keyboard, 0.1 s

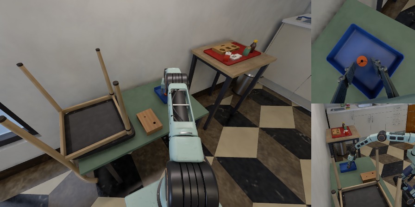R 94 757 845, 1 94 33, 98 6 -18, 56. Base. Camera 794, 0 72 69, 100 0 0

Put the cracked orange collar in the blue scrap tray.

> r13 s2 z6
